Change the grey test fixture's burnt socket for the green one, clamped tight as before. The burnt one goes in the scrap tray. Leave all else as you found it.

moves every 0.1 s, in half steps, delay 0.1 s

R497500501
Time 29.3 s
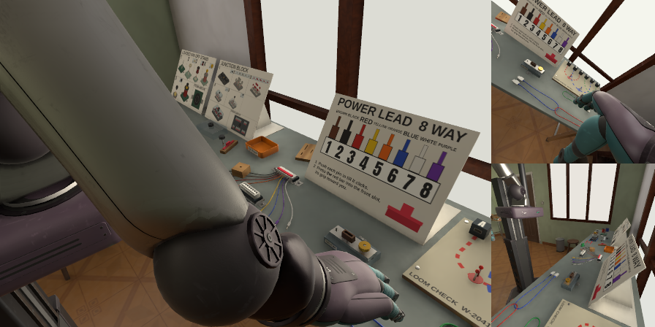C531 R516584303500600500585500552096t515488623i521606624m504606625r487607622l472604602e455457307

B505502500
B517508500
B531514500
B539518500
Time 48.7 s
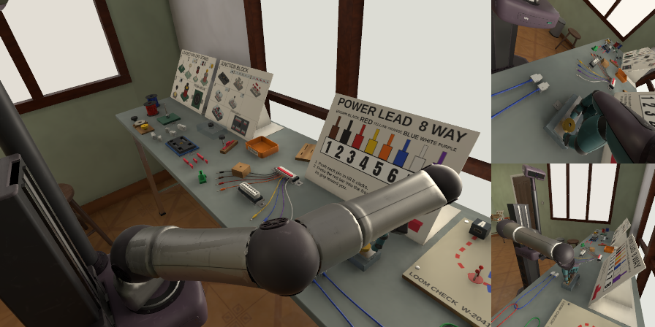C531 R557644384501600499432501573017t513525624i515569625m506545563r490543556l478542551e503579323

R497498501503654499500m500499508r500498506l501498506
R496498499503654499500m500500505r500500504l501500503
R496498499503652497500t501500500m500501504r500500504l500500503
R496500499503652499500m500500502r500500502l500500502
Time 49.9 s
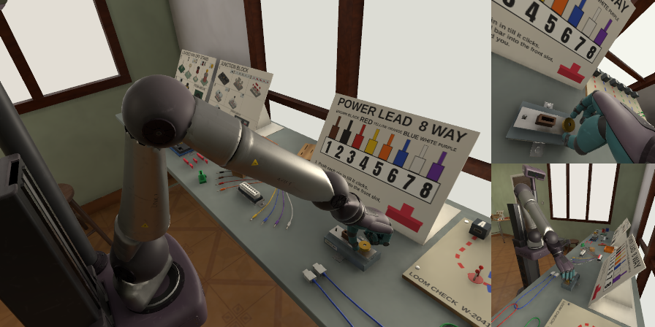C531 R557644384499600500598501521018t515524624i515570625m507544574r490540566l479539560e467533359

R501494498499564497500e477496617
R498494499499564497500
R501494498499574497500
R501494498499592497500
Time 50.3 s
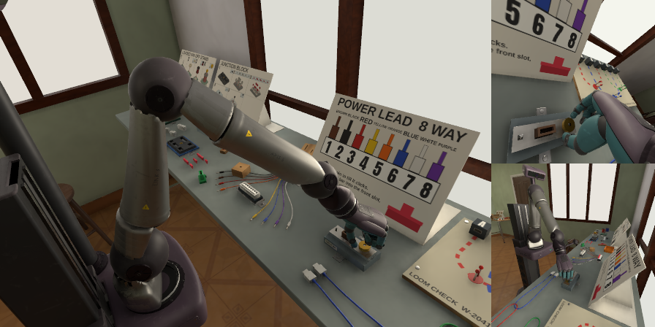C531 R557644384499600501599501485018t515524624i515570625m507544574r490540566l479539560e464533376

R501496498498612499500
R500494500496628499500
R500496500496640499500
R498498499496648499500e560568587
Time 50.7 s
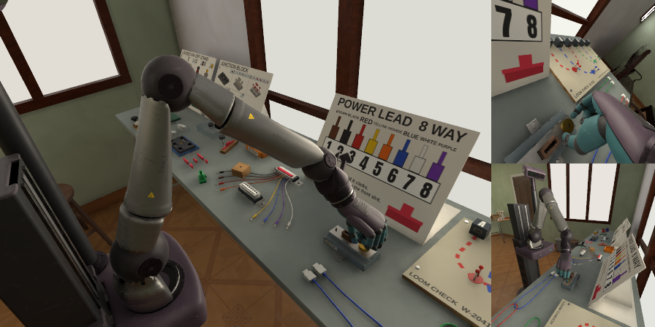C531 R557643384499600501579501438018t515524624i515570625m507544574r490540566l479539560e464537389

R496500501498650499500
R496502501499652502500
R496504501501652503500
R495508503501652503500
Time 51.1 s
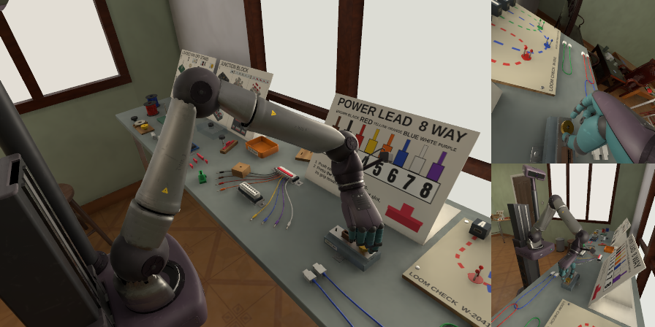C531 R557643383502600500498500400018t515524624i515570625m507544574r490540566l479539560e478551404

R497514503501650503500
R497516501503650503500
R498516499503640505500
R499512497503600505500
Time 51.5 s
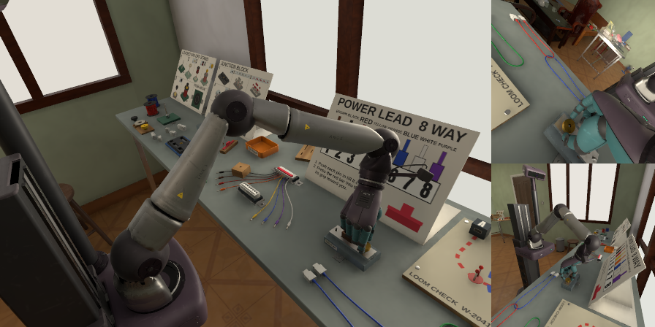C531 R557644384502600499432501427018t515524624i515570625m507544574r490540566l479539560e490562404

hold
hold
R496500499504508501500
hold
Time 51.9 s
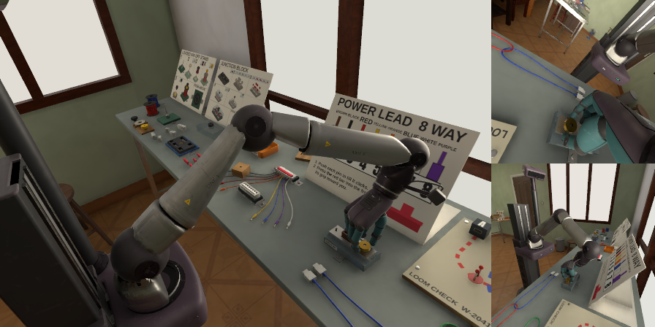C531 R557645384500600499408499462018t515524624i515570625m507544574r490540566l479539560e498568400

hold
R498500499500498500500t500505500i500495500
R498500499500496500500
R498500499500494500500t500505500i500495500
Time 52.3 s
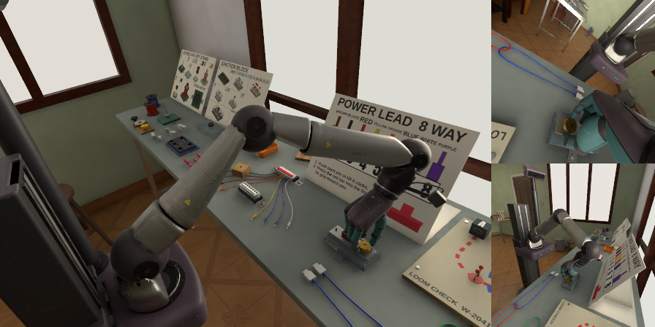C531 R557646384500600500407500463014t515526624i515567625m507544574r490540566l479539560e498568399

R498500499500494500500t500499500i501495500
R498500499500494500500t500505499i501495499l500500499
R498500499500494500500t500510497i501492497m500500497r500501498l500500498
R501500498500490500500t501515496i502488496r500500497l501500497
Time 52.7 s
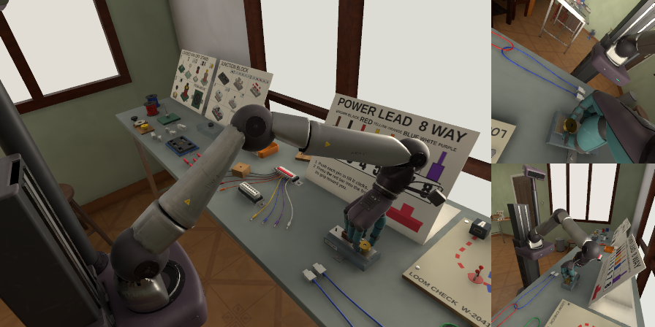C531 R557646384500600500408500460013t515526625i515565626m507544574r490540566l479539560e498568400

R501498498500478500500m500500497r500500497
R499498497501440498500m500500497r500500497l501501497
R499498497501396498500m500500497r500500497e443450528
R498498499500364500500m500500497r500500497l500500498
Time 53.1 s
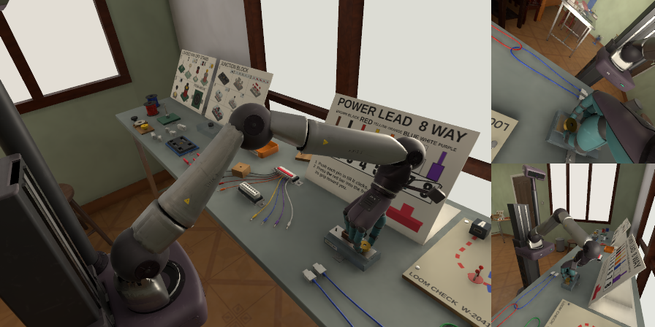C531 R557646384500600500414500449011t515528624i516565625m507544570r490540562l479539556e496567401

R498498499500348500500m500500497r500500497l500500498
R498498499497342501500
R499496497498340499500m500500497r500501497l500501498
R498498499498340499500
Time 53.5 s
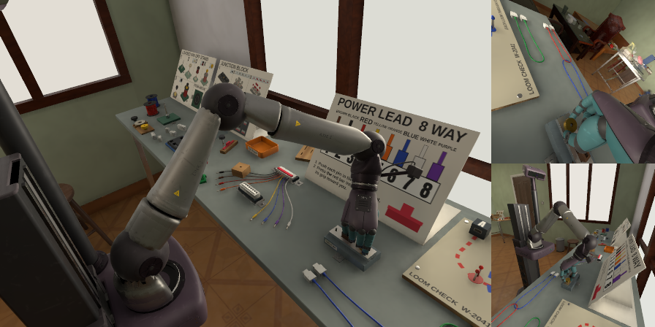C531 R557646384500600501475501403011t515528624i516564625m507544566r490540559l479540553e482554404

R498498499498340499500
R498498499500340500500i501489497m500501498r499501499l500501499
R498498499501344498500
R498498499501366498500
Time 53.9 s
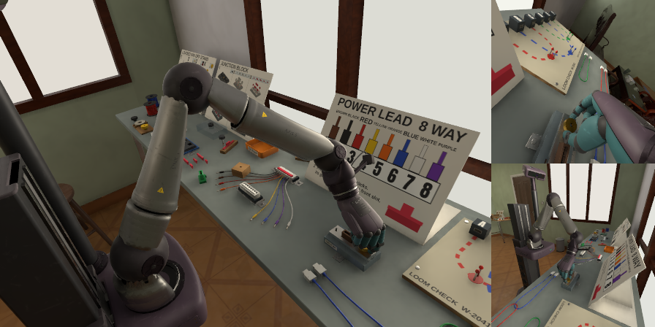C531 R557646384499600500568501427011t516528624i515564625m507545563r490541557l478541552e466538393

R496498499501392498500r500502499l500501499
R496498499501412498500
R498498499501422498500
R499498497503430499500e515490391
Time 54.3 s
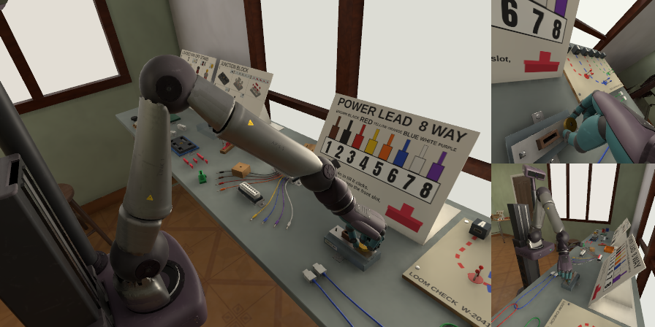C531 R557646384499600499598501480011t517529624i515565625m507545563r490543556l478542551e465534377

R499498497503434499500t499511497
R499498497503438499500e521504378
R499498497503440499500
R501498498502442501500e523522373
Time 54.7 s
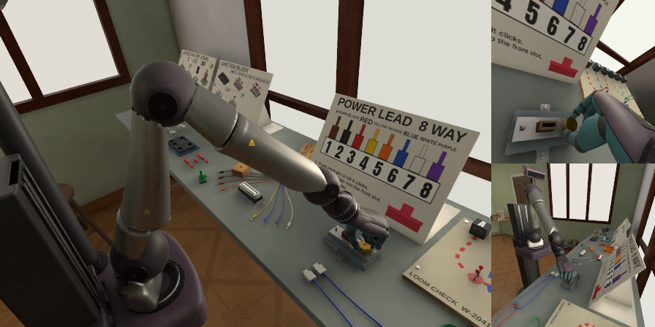C531 R557646384500600499599501513010t516530624i515566625m507545563r490543556l478542551e467533364

R501498496502436501500e526534361
R501500498504422501500e532554344
R501498498504408501500t500510497i502486496
R501496498506392502500
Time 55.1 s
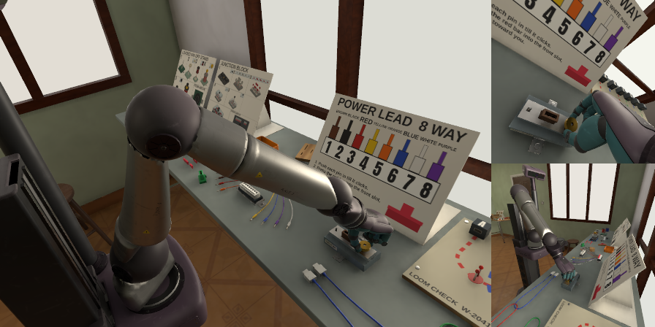C531 R557646384500600498588501548010t515530624i515566625m507545563r490543556l478542551e471537344

R501494498506372502500
R499494496506356502500
R499494496506346502500t502513497
R500496494504342501500
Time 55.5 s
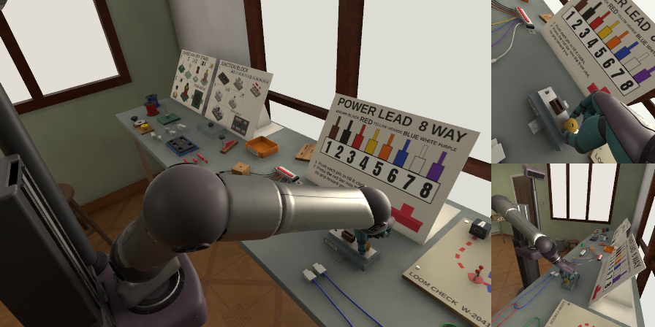C531 R557646384500600498530502595011t515528624i515564625m507545563r490543556l478542551e484561315

R499496496503342503500
R499498496503342505500
R499498497501342504500t498512497
R499498497501340504500
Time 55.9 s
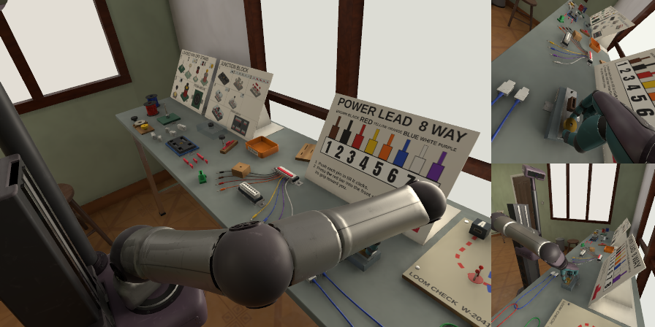C531 R557646384502600499446502584011t517529624i515565625m507545563r490543556l478542551e502578322

R499496497499340504500
R499496497498362506500
R498496499498410506500
hold
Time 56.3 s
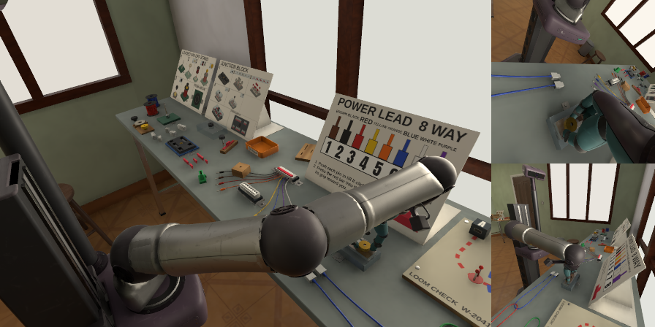C531 R557646384502600501403502524011t517529624i515565625m507545563r490543556l478542551e510582335

hold
hold
hold
hold
